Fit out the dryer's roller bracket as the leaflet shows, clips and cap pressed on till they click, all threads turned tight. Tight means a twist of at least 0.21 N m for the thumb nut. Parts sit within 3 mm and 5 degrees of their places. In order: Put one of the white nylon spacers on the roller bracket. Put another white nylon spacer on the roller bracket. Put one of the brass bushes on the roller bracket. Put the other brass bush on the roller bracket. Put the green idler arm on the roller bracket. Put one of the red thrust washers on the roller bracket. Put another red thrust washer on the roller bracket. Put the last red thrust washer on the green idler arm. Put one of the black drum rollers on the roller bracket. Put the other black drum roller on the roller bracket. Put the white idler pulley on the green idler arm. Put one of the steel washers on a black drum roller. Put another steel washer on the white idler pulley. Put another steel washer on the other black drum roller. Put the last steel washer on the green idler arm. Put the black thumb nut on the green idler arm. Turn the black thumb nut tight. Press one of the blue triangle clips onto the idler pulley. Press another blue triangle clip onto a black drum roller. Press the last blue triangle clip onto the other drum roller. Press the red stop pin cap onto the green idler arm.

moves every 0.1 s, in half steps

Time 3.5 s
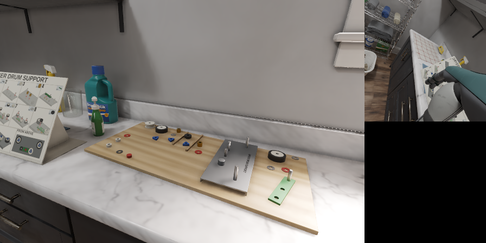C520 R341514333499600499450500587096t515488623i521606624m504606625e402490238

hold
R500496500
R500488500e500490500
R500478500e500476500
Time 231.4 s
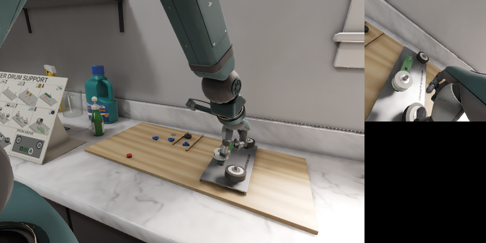C520 R536562374499600501572500570020t516522606i517572607m506544574e476446308

R455498581505488503500
R448500592505486503500
R444500597504486505500
R442500601505488506500
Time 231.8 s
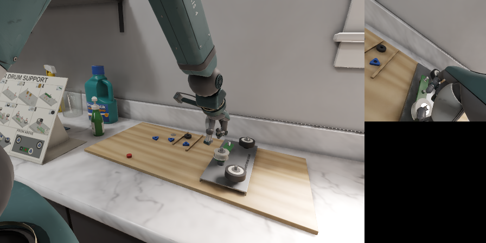C520 R526562393496600503564500577020t516522606i517572607m506544574e475448316

R442500601507488505500
R441500600505488503500
R441500600504490505500
R441500600505490506500
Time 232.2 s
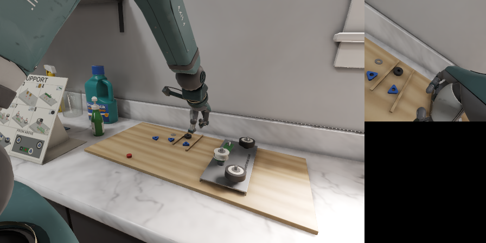C520 R514562415492600506558500582020t516522606i517572607m506544574e474453326

R441500600505492506500
R443500598505492506500
R444502594504492505500
R450504585504494505500
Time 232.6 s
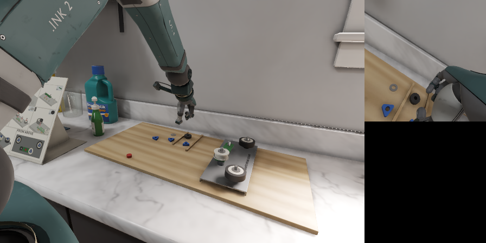C520 R504562434488599507553500585020t516522606i517572607m506544574e471461337

R458514573504496505500
R463532562504496505500
R471550548
R482564529
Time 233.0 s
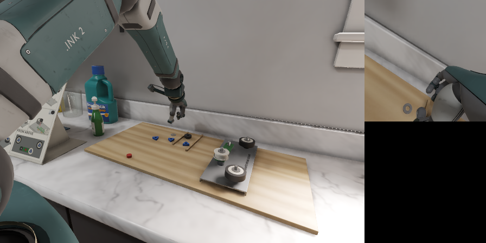C520 R494569450484598508550501587020t516522606i517572607m506544574e470471347

R491560515
R498542504
R500522500
R499508498
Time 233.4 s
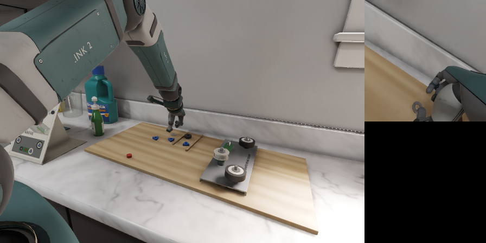C520 R493578452484598509550500587020t516522606i517572607m506544574e470476351

hold
hold
R502500499
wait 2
R501500502
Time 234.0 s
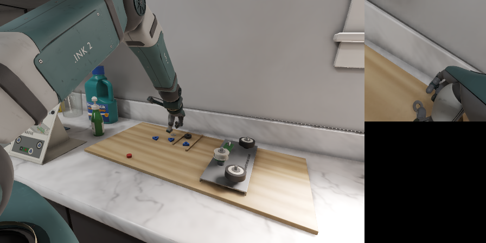C520 R493579451484598509550500587020t516522606i517572607m506544574e470476351

hold
R502500499
hold
hold
R500508500
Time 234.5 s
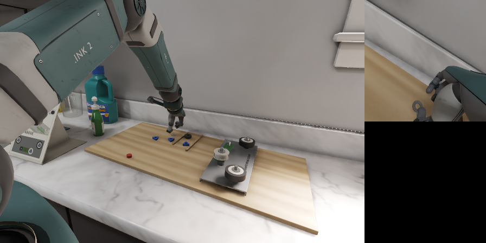C520 R493579451484598509550500587020t516522606i517572607m506544574e470476351

R499516498
R499522498
R500526500
R500522500
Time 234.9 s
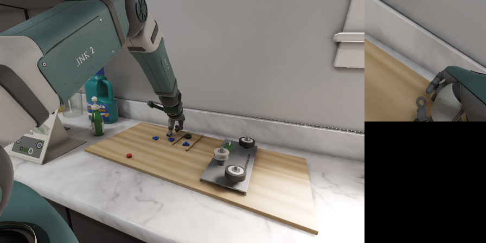C520 R493584451484598509550500587020t516522606i517572607m506544574e471479352

R500514500
R500506500
hold
hold
Rt501504501i500495501
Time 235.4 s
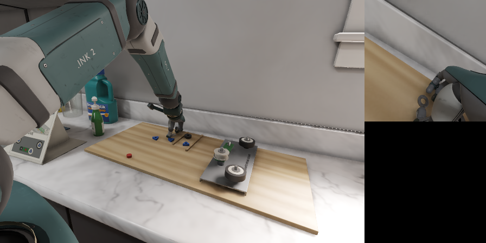C520 R493585451484598509550500587020t516522606i517572607m506544574e471480353

hold
Ri501495500
Rt501503500i501495500
R500504500i501495500
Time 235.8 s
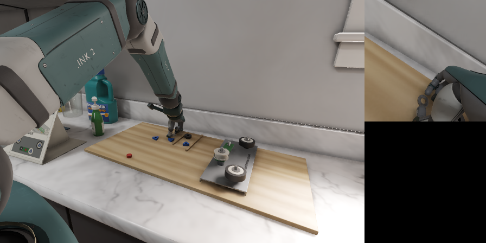C520 R493585451484598509550500587014t517525606i518565608m506544574e471480353

Rt500499500i500495500
Ri500495500
Rt500498500i501495500
Ri501495500
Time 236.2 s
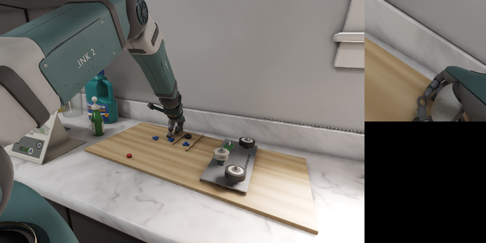C520 R493585451484598509550500587013t517524606i518560608m506544574e471480353

Ri501495500
Ri500495500
Rt500501500i500499499
Rt500504499i500498498m500500498
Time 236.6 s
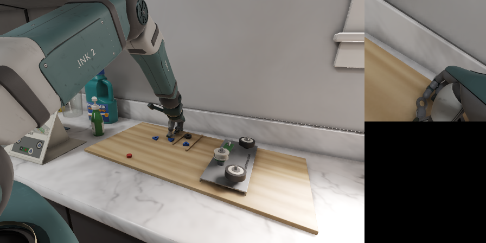C520 R493585451484598509550500587012t517523606i518558608m506544574e471480353

R499504498500500500500i500497498m500500497
Rt500504499i501496498m500500497
Rm500500497
Rm500500497
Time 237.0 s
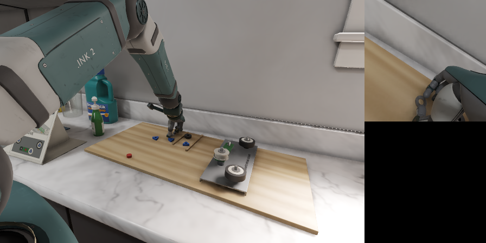C520 R493585451484598509550500587010t517526607i519558608m506544570e471480353

Rm500500497
Rm500500497
R501498502t500504498i501493496m500500497
R501490502t500507497i501490495m500500497
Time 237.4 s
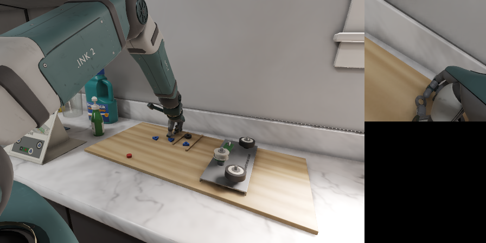C520 R493584451484598509550500587010t518526607i518559608m506544566e471480353

R502470499t499506497i501491495m500500497
R503446495t499502498i501494497m500501498
R513428490500502500500
R526420482500504500500t499501497
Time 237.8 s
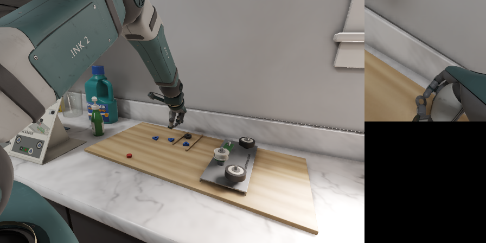C520 R495572450484598509551500586010t517527607i518559609m506545564e470474349

R541430468500508500500
R557446456500512500500
R570466447498514501500
R578484444498516501500
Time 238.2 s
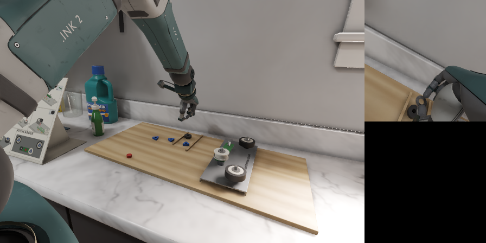C520 R508562440485598511559500581010t517526606i518559609m506545564e473465340

R584496439500516500500
R588500434500518500500
R589500432500518500500
R592500433500518500500i502493496
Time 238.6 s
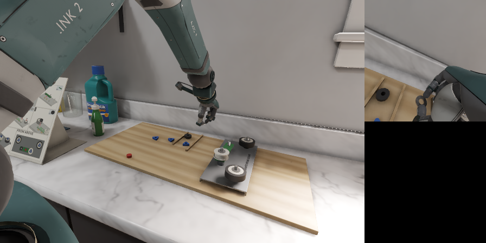C520 R526562426487598513569500572010t517526606i518559609m506545564e479461334

R587500436499518498500
R578500441500516500500
R566504448500514500500t500503498
R556508458500512500500t499502499i500494497m500500499
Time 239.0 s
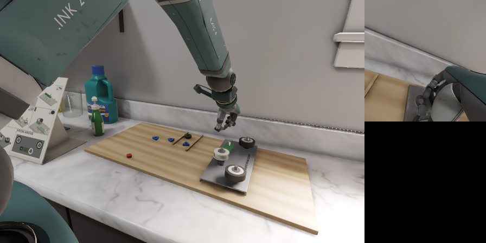C520 R540562416488598514576500565010t517526606i519559609m506545564e484460329

R542520469498508501500
R528536481498504501500
R517538489500502500500t500502498m500500501
R508528494
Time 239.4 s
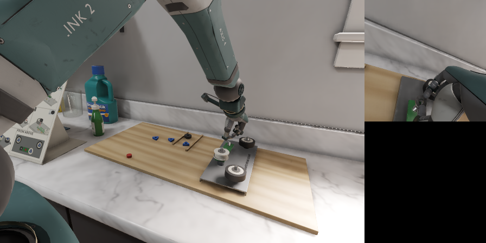C520 R547569411489598514579500561010t517526607i518559609m506545563e488463329

R502516496
R500508497500500500500
R500502500
hold
hold
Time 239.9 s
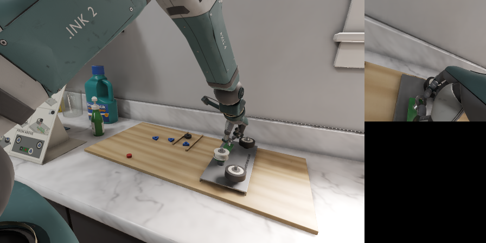C520 R547570411489598514579500561010t517526607i518559609m506545564e489464330

hold
R500504500
R499508498
R497508500
R498508501
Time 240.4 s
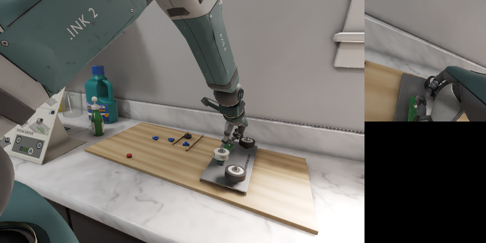C520 R547572411489598514579500561010t517526607i518559609m506545564e489464330

hold
hold
hold
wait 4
R500506500
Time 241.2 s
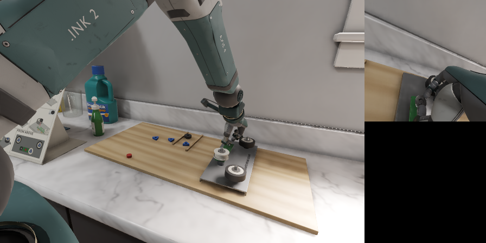C520 R547572411489598514579500561010t517526607i518559609m506545564e490464331

R500514500
R500516500
R500512500
R500508500
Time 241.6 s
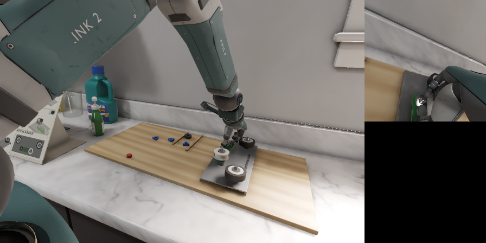C520 R547575411489598514579500561010t517526607i518559609m506545564e490466332

hold
hold
hold
Rt500501499i501497498
Rt501500500i500499500
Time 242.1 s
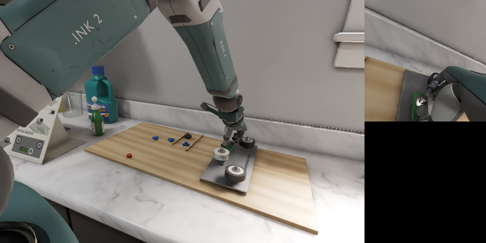C520 R547576411489598514579500561010t517526607i518559608m506545564e490466332

Rt500498500i500502500
Rt499495500i499505500
Rt499494500i499512499m500499503
Rt500499500m500499506
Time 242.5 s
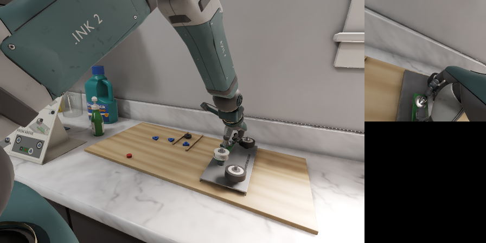C520 R547576411489598514579500561019t516521607i517567608m506544566e490466332

Rt500502500m500499507
Rt501503500i500501500m500500506
R500492500m500500504
R500480500
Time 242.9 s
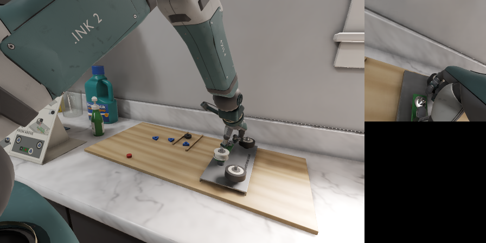C520 R547574411489598514579500561018t517524607i517570608m506544573e490466332

R498460501500498500500m500500502
R498442501499496498500
R495440504496492495500
R491456507495486494500
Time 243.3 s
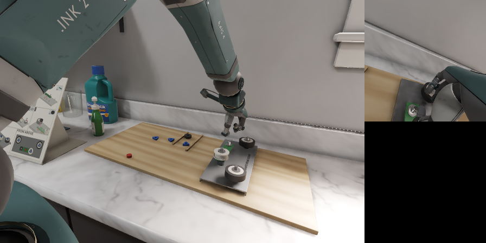C520 R546563412491599512577499564017t517524607i517570608m506544574e487461328

R487476513491480492500
R482490516489474489500
R482498516489474489500
R486500514490478490500
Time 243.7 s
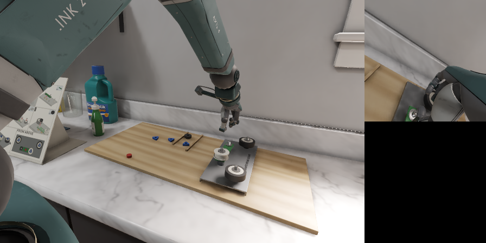C520 R543561415497600503564499577017t517524607i517570608m506544574e485460329

R489504509492484493500
R494512505496490495500
R497512502
hold
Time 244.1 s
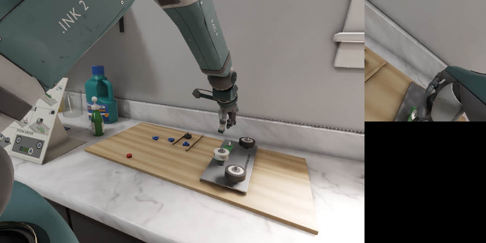C520 R542563415500600500559500581017t517524607i517570608m506544574e485461330

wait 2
Rt500499501i499501502
Rt501494508i498508510
Rt502482516i498521516
Rt499471515i499528513
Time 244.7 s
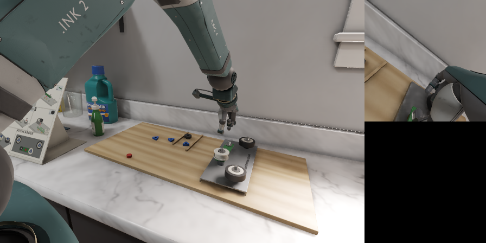C520 R542563415500600500559500581030t518517616i515581619m506544574e485461330

Rt498472507i501522505
Ri501513499
Rt498492499
hold
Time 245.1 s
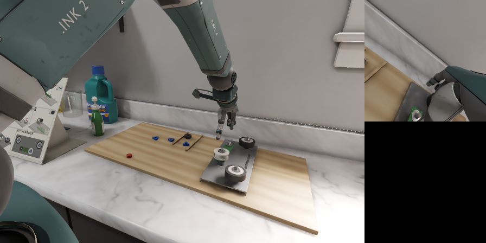C520 R542563415500600500559500581069t516490623i516604624m506544574e485461330

hold
hold
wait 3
R500492500t500512502i500488502
R498484501500498500500t500516502i500482502
